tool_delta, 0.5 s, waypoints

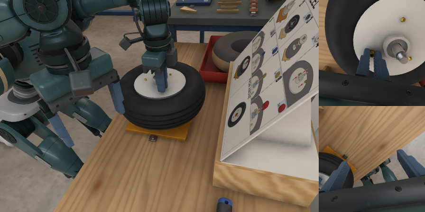R -145 273 287, 1 100 0, -74 1 -68, 97. L -28 373 521, 0 100 0, 37 0 93, 10. Base. Camera 529, -7 65 76, 100 10 0

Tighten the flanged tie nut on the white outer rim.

R500500500 L500500500500500500510 B500500500
